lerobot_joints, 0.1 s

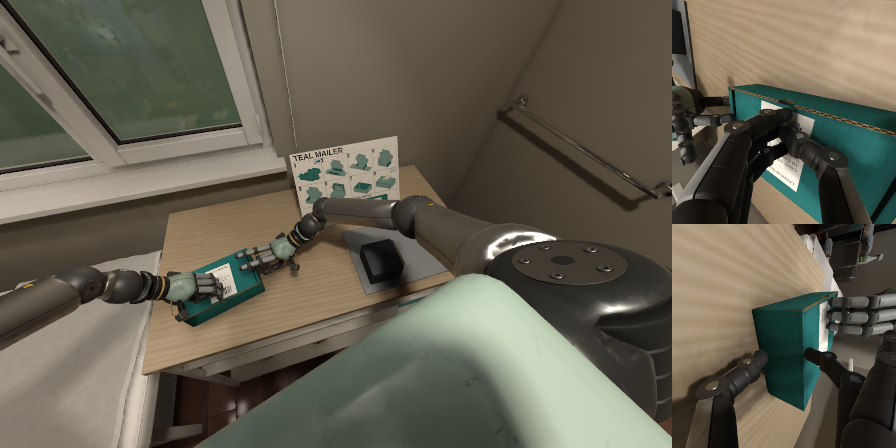R joints 49 27 -77 59 -42 28 23, 562 -5 54, 1 85 -52, 0 52 85, 41, tips 0 -28 145, 23 102 130, 0 31 147, -23 103 129. L joints 77 42 -113 84 -34 20 45, 542 137 83, -1 -57 -82, 0 82 -57, 0, tips 0 3 143, 23 0 145, 0 -9 148, -23 0 144. Torso joints 838. Base. Head -30 52. Camera 119 -38 778, 53 -31 -79, -50 -87 0
{"right_j1.pos": 49.1, "right_j2.pos": 26.7, "right_j3.pos": -76.9, "right_j4.pos": 59.3, "right_j5.pos": -41.7, "right_j6.pos": 28.4, "right_j7.pos": 22.9, "right_grip.pos": 32, "right_thumb_x.pos": 0.0, "right_thumb_y.pos": -28.0, "right_thumb_z.pos": 145.3, "right_index_x.pos": 23.0, "right_index_y.pos": 102.2, "right_index_z.pos": 129.5, "right_middle_x.pos": 0.0, "right_middle_y.pos": 30.6, "right_middle_z.pos": 146.9, "right_ring_x.pos": -23.0, "right_ring_y.pos": 102.5, "right_ring_z.pos": 129.3, "left_j1.pos": 77.2, "left_j2.pos": 41.8, "left_j3.pos": -113.3, "left_j4.pos": 83.8, "left_j5.pos": -33.6, "left_j6.pos": 20.0, "left_j7.pos": 44.8, "left_grip.pos": 0, "left_thumb_x.pos": 0.0, "left_thumb_y.pos": 3.0, "left_thumb_z.pos": 143.0, "left_index_x.pos": 23.0, "left_index_y.pos": -0.2, "left_index_z.pos": 144.8, "left_middle_x.pos": 0.0, "left_middle_y.pos": -9.3, "left_middle_z.pos": 148.0, "left_ring_x.pos": -23.0, "left_ring_y.pos": 0.4, "left_ring_z.pos": 144.4, "t1.pos": 838.2, "forward.pos": 0.0, "left.pos": 0.0, "turn_left.pos": 0.0, "pan.pos": -29.9, "tilt.pos": 52.0}

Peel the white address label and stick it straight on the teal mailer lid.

{"right_j1.pos": 49.0, "right_j2.pos": 26.2, "right_j3.pos": -77.2, "right_j4.pos": 59.0, "right_j5.pos": -41.8, "right_j6.pos": 27.4, "right_j7.pos": 23.1, "right_grip.pos": 20, "right_thumb_x.pos": 0.0, "right_thumb_y.pos": -27.9, "right_thumb_z.pos": 145.4, "right_index_x.pos": 23.0, "right_index_y.pos": 101.9, "right_index_z.pos": 129.1, "right_middle_x.pos": 0.0, "right_middle_y.pos": 10.4, "right_middle_z.pos": 144.1, "right_ring_x.pos": -23.0, "right_ring_y.pos": 101.9, "right_ring_z.pos": 130.0, "left_j1.pos": 77.2, "left_j2.pos": 41.6, "left_j3.pos": -113.3, "left_j4.pos": 83.4, "left_j5.pos": -33.6, "left_j6.pos": 20.2, "left_j7.pos": 44.8, "left_grip.pos": 0, "left_thumb_x.pos": 0.0, "left_thumb_y.pos": 5.0, "left_thumb_z.pos": 143.0, "left_index_x.pos": 23.0, "left_index_y.pos": -2.3, "left_index_z.pos": 145.9, "left_middle_x.pos": 0.0, "left_middle_y.pos": -3.2, "left_middle_z.pos": 146.1, "left_ring_x.pos": -23.0, "left_ring_y.pos": -1.7, "left_ring_z.pos": 145.5, "t1.pos": 837.6, "forward.pos": 0.0, "left.pos": 0.0, "turn_left.pos": 0.0, "pan.pos": -29.9, "tilt.pos": 52.0}
